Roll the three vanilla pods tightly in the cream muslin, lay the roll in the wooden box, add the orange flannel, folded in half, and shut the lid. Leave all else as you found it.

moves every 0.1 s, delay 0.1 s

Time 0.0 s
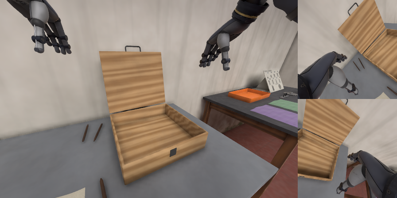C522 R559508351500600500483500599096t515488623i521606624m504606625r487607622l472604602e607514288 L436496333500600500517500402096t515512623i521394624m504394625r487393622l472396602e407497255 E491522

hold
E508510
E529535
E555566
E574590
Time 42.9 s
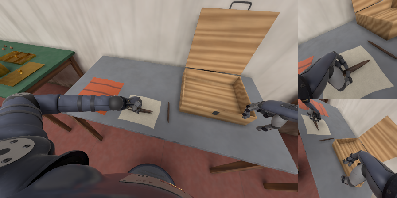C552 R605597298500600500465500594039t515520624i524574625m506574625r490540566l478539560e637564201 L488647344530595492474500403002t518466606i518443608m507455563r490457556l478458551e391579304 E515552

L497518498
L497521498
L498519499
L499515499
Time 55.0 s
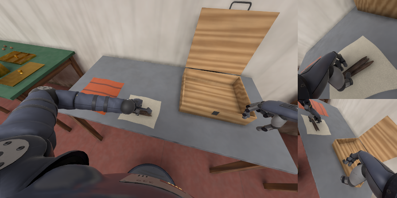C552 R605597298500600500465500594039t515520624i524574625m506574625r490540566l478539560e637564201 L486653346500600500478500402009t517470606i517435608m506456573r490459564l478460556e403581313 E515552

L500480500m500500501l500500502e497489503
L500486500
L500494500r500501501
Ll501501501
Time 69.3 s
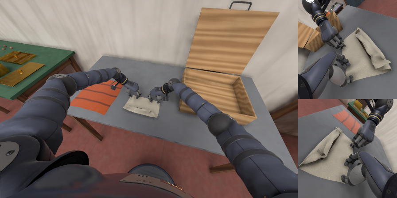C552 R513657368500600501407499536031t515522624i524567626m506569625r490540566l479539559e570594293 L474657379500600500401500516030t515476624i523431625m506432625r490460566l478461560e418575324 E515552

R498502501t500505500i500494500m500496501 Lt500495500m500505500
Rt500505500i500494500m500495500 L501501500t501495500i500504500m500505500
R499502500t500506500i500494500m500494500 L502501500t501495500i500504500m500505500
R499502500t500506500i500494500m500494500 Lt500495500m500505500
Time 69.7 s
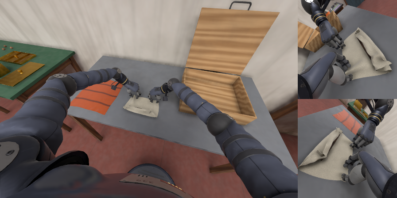C552 R512657368500600501407499536021t515526625i524560626m506565626r490540566l479539559e569594293 L475657379500600500401500516020t514472625i523435625m506438625r490460566l478461560e418575324 E515552

R498502500t500506500i500494500m500495500 L502501500t500495500i500504501m500505500
Rt500506500i500493500m500494500e500497502 L502501500t500495500i500504501m500506500
R499502500t500506500i500493499m500494500 L502501500t500494500i500505500m500506500
R499502501t501506500i500494499m500494500 Lt500494500i500507500m500506500
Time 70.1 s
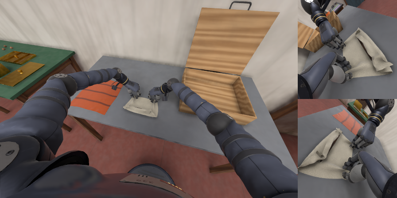C552 R511657369499600501407499536008t515532625i524554626m506558626r490540566l479539559e569593293 L475657379500600500401500516010t515466625i523440626m506443626r490460566l478461560e418575324 E515552

R499501501t500506500m500493499e500496502 L501500499t500494499i500507499m500506499
R500496499t500506499m500493499e506495502 L500496499t500494499i500506499m500507499
R501490498t500508499m500493499 L499490499t500493500i500507499
R499486495t500509499 L499485495t500497500m499503499
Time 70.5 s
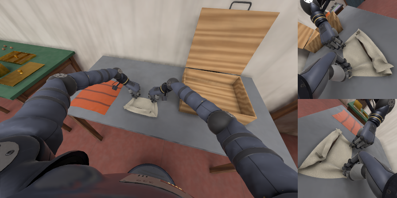C552 R510656368499600501407499536000t515538625i525549625m506552626r490540566l479539559e570592294 L476656378501600500401500516000t515462625i524447626m507448627r490460566l478461560e418574324 E515552

R499486492t501510497i498497499m499495497r500500499 L498484492t500497499i500505499
R499491494t502517494i497493498m499492495r500500497l500501498 L498490494t500489496i498504498m499508496r500500499
Rt502523491i496490496m498488493l501500497 Lt501482494i498506498m499511495r500500497l501500497
Rr500500497 Lt502476491i497508496m499513493
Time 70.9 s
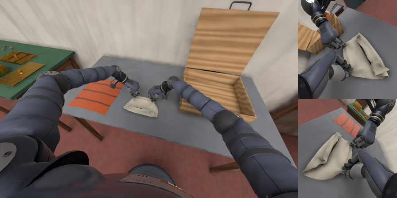C552 R510651366500600501407499536000t514539626i524549625m506551627r490540565l479539559e575591294 L475650376500600500401500516000t515463626i524450625m506449627r490460566l478461560e413571323 E515552

Rr500500497l501501498 Lr500500497
R500499500t504521492r500500497l501500498 Lr500500497l501499498
Rr500500497l500500498 Lm503507496l501499498
Rr500500497l500500498 Lr500500497l500500498
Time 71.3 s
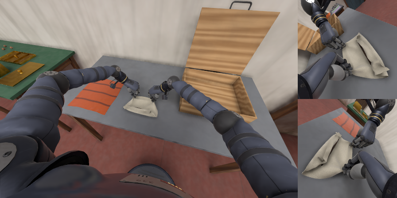C552 R510651366499600500407499536000t513541625i524548625m503551627r490540562l479540556e575591293 L475651376501600500401501516000t515460625i525449626m503454625r490460563l479461557e413571323 E515552

Rl500500498 Lr500500497l500500498
Rr500501497l500501498 Lt500479492m498509495l500500498
Rl500501498 Li496511496r500499497l500499498
R499496495502500500500 L499496495502500499500l500499498
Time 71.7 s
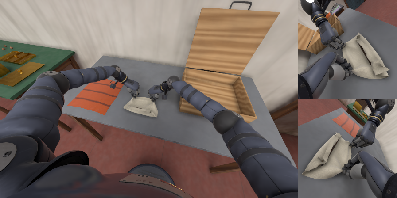C552 R510651366499600501407499536000t513541625i524548625m503550626r490540559l479540553e575591293 L475651376501600500401501516000t518460625i525448626m508452626r490460559l479460554e413571323 E515552

R496488485506500498500r500501499l500501499 L495487484506500498500l500499498
R494481474509500497500 L491480473509500498500r500499499e460479480
R491478464511500497500r499501499l500501499 L490477464511500497500l500499499
R490484459511500497500r499501499 L489482458512500496500r500499499
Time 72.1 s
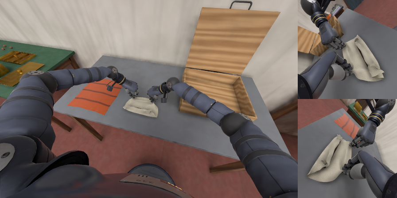C552 R508646360502600509407499535000t513541625i524548625m503550626r490541557l478541551e583591290 L473646370502600508401501516000t517460625i524448626m507452626r490459557l478459551e403566317 E515552

R488494457510500498500 L488494456511500497500r500499499
R488505460510500498500r500502499 L489505458509500497500r500499499
R490515465509500497500 L490516463508500497500r499498499
R493520473508500498500 L493521471508500497500
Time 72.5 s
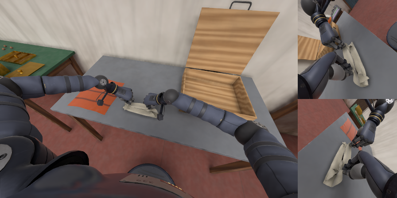C552 R504642343506597526406496535000t513541625i524548625m503550626r490542556l478542551e593595284 L469642352507596525401503516000t517460625i524448626m507452626r490458556l478458551e386561303 E515552

R495521483507500498500 L495522481507500498500e494503491
R498520490506500498500 L497521489506500498500e499504497
R499520494505500498500 L499520494505500498500
R499516496504500499500 L499517496504500499500
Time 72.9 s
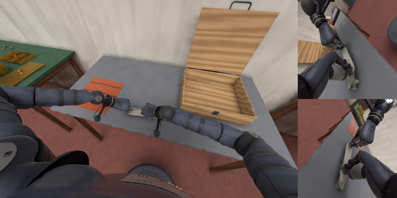C552 R501651335509593536406495535000t513541625i524548625m503550626r490543555l478542551e593604277 L467651343511593536401505516000t517460625i524448626m507453625r489457556l478458551e382563298 E515552

R499508498
hold
R501501500 L500500500
hold
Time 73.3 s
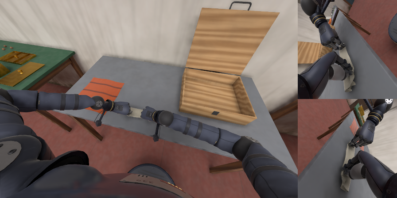C552 R501655334509591540406495535000t513541625i524548625m503550626r490543555l478542551e592606275 L466656342512591540402505517000t517460625i524448626m507453625r489457556l478458551e382565298 E515552

hold
hold
R502501500t503519493i497492497m502490495 L499500500t500480492i497510496m498508495
R503501500t503507497i500502500m503500498r500499502l501499502 L497500501t499492496i499500499m499498499r500501502l500501501
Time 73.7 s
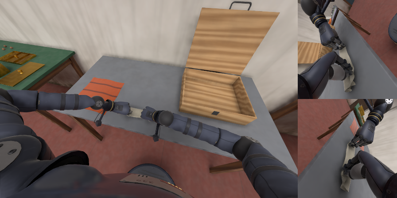C552 R501655334509591540406495535000t513541625i524548625m503550626r490543555l478542551e592606275 L466656342512591539402505517000t517460625i524448626m507453625r489457556l478458551e382565298 E515552

R503501499t502489499i502516501m503514499r500498507l501498505 L497500501t498510499i500486500m500482500r501503505l501502505
R503501499t502480499i501522501m502519499r500496508l501497506 L497500501t498520499i500481500m501478501r500502507
R503500499t501476499i500523499m501523499r500498508l500498507 L497500501t498524500i500482500m501480500r500501505
R502498498t500485500i499517499m501514500 L497499500499500500500t499515500i499488499m500486500r500500503
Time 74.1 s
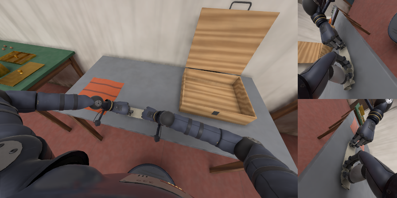C552 R503656333510591539406495535020t515529624i525563626m506565625r490540562l479539556e593606274 L465656342511591539402505516021t515471624i524434626m506436625r490459561l478460555e382565297 E515552

R501490495495500501500t500493500i499508499r500500502 L496492496495500502500r500500502l500500502
R500482492490500503500t500499501i499502500r500500501e507485511 L496484493491500503500m500496500r500500502
R499475492492501503500 L496476495492500502500i500499500r500500502
R497473493496504503500 L496473498494499501500r500500502l500500502
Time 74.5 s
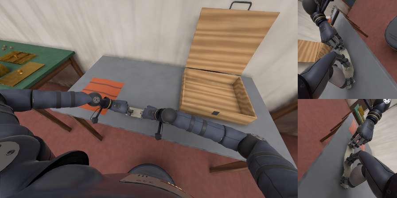C552 R503650330507595531407495535041t515518624i524575625m507575625r490540566l478539559e595603276 L463651340509595531401504516041t515481624i523426625m506425625r490459564l478460557e381563296 E515552

R491482493500512506500 L492479505494491500500t500499500
R487494493503519510500 L487487512494482499500
R485500493504523511500 L484492517494477498500r500501501l501501501
R484501493505524511500 L484495518493476498500
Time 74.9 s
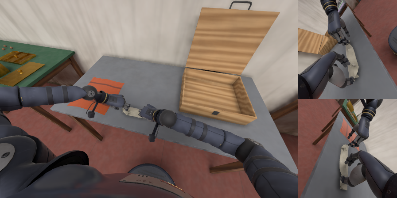C552 R499644328503595530415487550041t515519625i523574625m507575625r490540566l478539559e593607273 L459643342505597525400505502040t515481624i523425625m506425625r490459566l478460559e378559292 E515552

R483501492505524512500 L483496519493476499500
R483501492505524512500 L482495519493476499500
R483501492506524511500e464528468 L483495518493476498500
R483502491506524511500e462523469 L483495518493476498500
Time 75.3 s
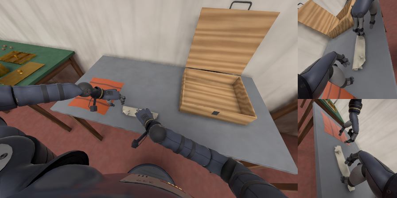C552 R491644324498593537447468578041t515519625i523574625m507575625r490540566l478539559e581622259 L451641351500599513408506460040t515481624i523425625m506425625r490460566l479461560e376558289 E515552

R483502491505524511500 L482495519493476499500
R483502492505523511500 L482495518493477499500
R486501493504520509500 L485496515495480499500e501496503
R489501494503515507500 L490497511496485499500
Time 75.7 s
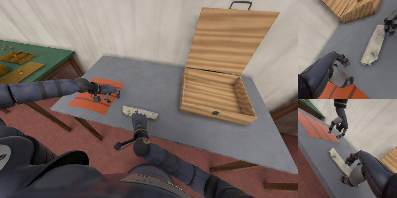C552 R484645321497590544483456588041t515519625i523574625m507575625r490540566l478539559e564631246 L443639359500600503428502430040t515481624i523425625m506425625r490460566l479461560e376557289 E515552

R494501497502508504500 L495498506498492500500
R498500499501503501500
L501500500500500500500
hold
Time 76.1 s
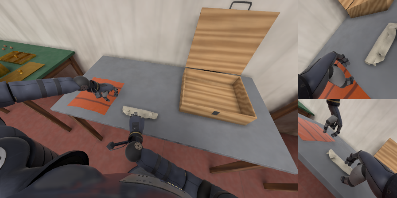C552 R482645320497588547496453588041t515519625i523574625m507575625r490540566l478539559e556632241 L441638361500600500436500423040t515481624i523425625m506425625r490460566l479461560e376556289 E515552

hold
hold
Rt515507500i501511500m500504501r500500501
Rt540526493i502532496m500521503r499501517l501499504
Rt552547478i503555483m499555495r496527548l497508529
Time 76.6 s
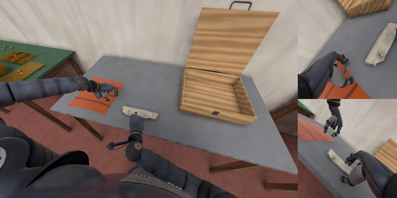C552 R482645320497588547495453588042t523522625i524580626m507577626r490540567l478539560e556632241 L441638361500600500436500423040t515481624i523425625m506425625r490460566l479461560e376556289 E515552

Rt538562461i502552477m498569480r491579547l488543544
Rt503564454i501537476m498554475r493598518l479577525
Rt487544467i500516486m498526481r496577488l481572501
Rt489521483i500508492m499509490r500533482l493543485
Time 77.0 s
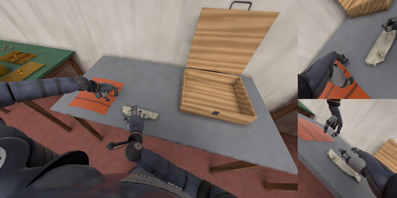C552 R482645320497588547495453588037t567591583i526638602m505648608r482622615l462593603e556632241 L441638361500600500436500423040t515481624i523425625m506425625r490460566l479461560e376556289 E515552

Rt494507494r501510491l500513491
R500502501t497502499r500506494l502506495
R499513506t496501501r500505495l501505496
R498524512500499500500l500504496
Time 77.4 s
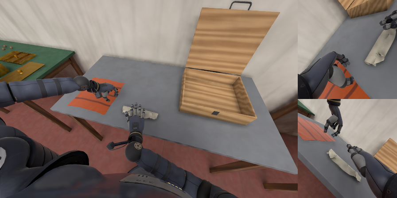C552 R482646321497588547495453588029t557604573i526644597m504653602r483643600l460620588e556632241 L441638361500600500436500423040t515481624i523425625m506425625r490460566l479461560e376556289 E515552

R497532517e502497511
R497536519500499500500e506494523
R498534516e508491529
R499529511e507491527 L500500500
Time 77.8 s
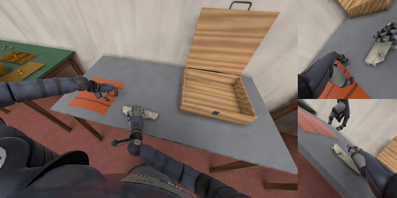C552 R481661328497588547494453588029t555604575i526644597m504653602r483645598l460623585e557631247 L441638361500600500436500423040t515481624i523425625m506425625r490460566l479461560e376556289 E515552

R500523506e504493519
R501519503e501496509
R502513507
R503508514
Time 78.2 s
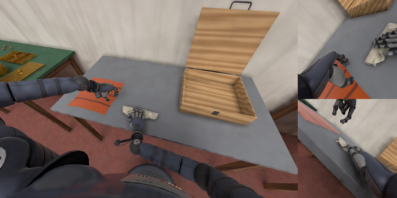C552 R481671331497588547494453588029t555604575i526644597m504653602r483645598l460623585e558628255 L441638361500600500436500423040t515481624i523425625m506425625r490460566l479461560e376556289 E515552

R505503518e502493515
R505501519e505490520
R505498519e504491516
R504493516e503494511
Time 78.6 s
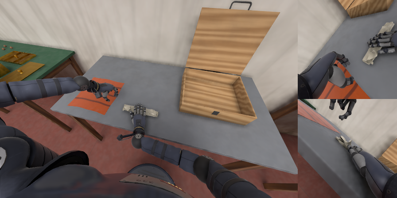C552 R482672339497588547494453588029t555604575i526644597m504653602r483645598l460623585e558625261 L441638361500600500436500423040t515481624i523425625m506425625r490460566l479461560e376556289 E515552

R503483509e505496507
R501474503e507496505
R500466498e506499500
R501461493e507501497
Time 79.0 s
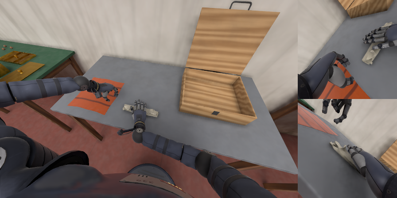C552 R483663342497588547494453588029t555604575i526644597m504653602r483645598l460623585e560623265 L441638361500600500436500423040t515481624i523425625m506425625r490460566l479461560e376556289 E515552

R513465483e519503493
R527471474e533503488
R539483469500500500500e542503481
R545493467e547501476
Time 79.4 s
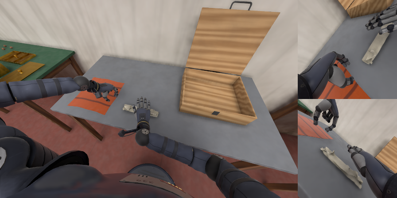C552 R489650335497588547494453588029t555604575i526644597m504653602r483645598l460623585e569624262 L441638361500600500436500423040t515481624i523425625m506425625r490460566l479461560e377556289 E515552

R547497467e548498473
R544498468e546495472
R535499474e536494477
R524499482
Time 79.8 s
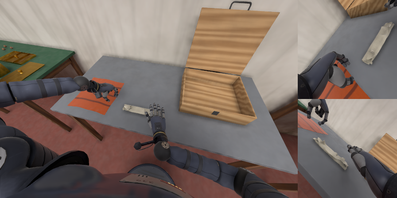C552 R511647320497588547494453588029t555604575i526644597m504653602r483645598l460623585e589623251 L441638361500600500436500423040t515481624i523425625m506425625r490460566l479461560e376556289 E515552

R512500491
hold
hold
Rt501500500
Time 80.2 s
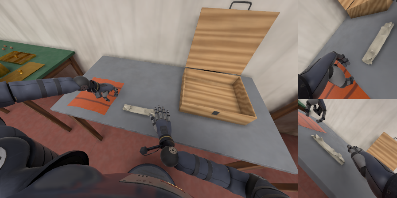C552 R515647316497588547494453588029t555604575i526644597m504653602r483645598l460623585e596622246 L441638361500600500436500423040t515481624i523425625m506425625r490460566l479461560e376556289 E515552

Rt511492504i500495506m500498503r500499502
Rt523467520i499487513m501487511r500480515l501492508
Rt514437538i498472522m502473519r504427519l505461519
Rt481414546i498472520m502462519r507400485l515426503
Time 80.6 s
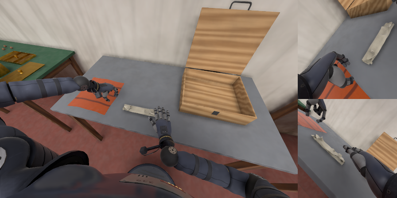C552 R515647316497588547494453588038t572588585i526636606m505646609r483634608l461619589e596622246 L441638361500600500436500423040t515481624i523425625m506425625r490460566l479461560e376556289 E515552

Rt442412532m501469513r507421456l517426470
Rt448443514i499487506m500479505r504464453l508454458
Rt464469500i499492504l505487470
Rt487488497i500495502m500496500r500499493l505500492
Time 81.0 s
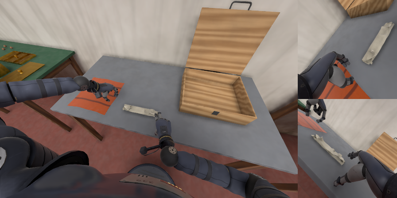C552 R515647316497588547494453588096t525495625i524609623m506609625r490541573l476538566e596622246 L441638361500600500436500423040t515481624i523425625m506425625r490460566l479461560e376556289 E515552

Rt493495498r500500495l502501496
hold
hold
R498499514493500500500t499506501i500489501m500492500 L511504496500497500500t500508500i500492500m500492500
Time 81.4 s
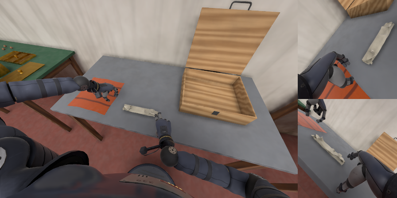C552 R515647316497588547494453588096t515489623i524606624m506607625r490540567l479539560e596622246 L441638361500600500436500423040t515481624i523425625m506425625r490460566l479461560e376556289 E515552

R496498530486500499500t500515501i500485501m500487500 L523508492500495500500t500510500i500490500m500490500
R493497541480500498500t500517501i500486500m500487500e481488546 L533512489500493500500
R491497547476500498500t500514500i500488500m500487500e476483553 L539515487500490500500
R491500545477500499500i500494500m500489500e474482547 L536518488501491499500i500499500m500499500
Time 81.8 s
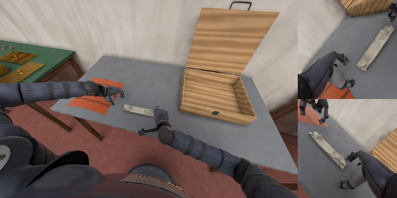C552 R513646330499597525493475597074t515503624i524590625m506594625r490540566l479539560e590619258 L452642357500600500443500418058t515489624i523416625m506416625r490460566l479461560e379558293 E515552

R492505537480500500500t500504500i500495500m500495500 L527521491501493499500
R496515521489500500500t500503500i500499500m500500501 L515523494
R499523506497500500500i500499500m500498500 L505523498
R500521499t500501500 L500518499
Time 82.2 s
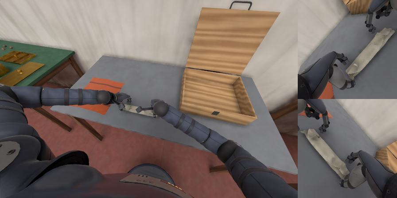C552 R511651342500600501493499600062t515509624i524585625m506587625r490540566l479539560e580613273 L462652354501600501450501413060t515491624i523416625m506416625r490460566l479461560e385565301 E515552

R500514498 L500512499
R500507499 L500506500
hold
hold
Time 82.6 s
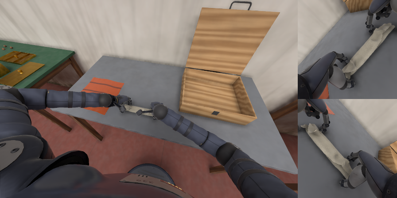C552 R510657342500600501493499600060t515510624i524585625m506584625r490540566l479539560e580615271 L462657354501600501450501413060t515491624i523416625m506416625r490460566l479461560e386568302 E515552

hold
R501500500t500505500i500495500m500495500 Lt500494500i500505500m500505500
R501500501 L500500501
R500500502t500505500i500495500m500495500 L500500502i500505500m500505500
Rt500504500i500495500m500495500 Lt500496500i500505500m500505500
R500499501t500504500i500495500m500495500 L501500501t500496500i500505500m500505500
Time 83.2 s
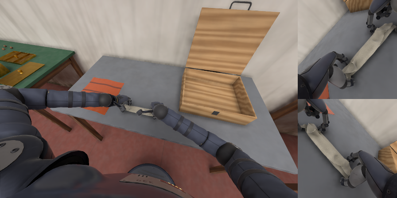C552 R511657342500600501493499600051t515514624i524580625m506580625r490540566l479539560e580615272 L462657354501600501450501413050t515485624i523420625m506420625r490460566l479461560e386568302 E515552

R501499501i500495500m500495500 Li500505500m500505500
R501500501t500504500i500495500m500495500 L501499501t500496500i500505500m500505500
R501500502i500495500m500495500 L500499502t500496500i500505500m500505500
Rt500504500i500495500m500495500 L500500502t500496500i500505500m500505500
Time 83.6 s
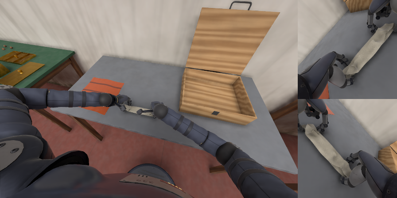C552 R511657343500600501493499600041t515518624i524574625m506574625r490540566l479539560e580615272 L462657355501600501450501414040t515482624i523426625m506426625r490460566l479461560e386568302 E515552

R500500501t500503500i500495500m500495500 Lt500496500i500505500m500505500
R500500501t500504500i500495500m500495500 L501500501t500496500i500505500m500505500
R500500501i500495500m500495500 Lt500496500i500505500m500505500
R501500501t500504500i500495500m500495500 L500500502t500496500i500505500m500505500
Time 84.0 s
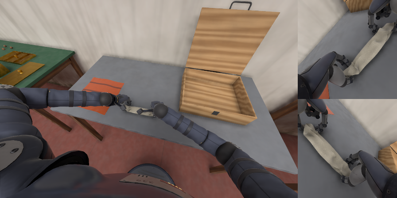C552 R511656343500600501493499600031t515522624i524568625m506567625r490540566l479539560e579615272 L462657355501600501450501414030t515477624i524432625m506432625r490460566l479461560e387568303 E515552

R501500502t500504500i500495500m500495500 Lt500496500i500505500m500505500
Rt500504500i500495500m500495500 L500500501t500496500i500505500m500505500
R500500501t500504500i500494500m500495500 L501499501t500495500i500506500m500505500
R500500501t499504500i500494500m500495500 L501499501t500495500i500506500m500505500
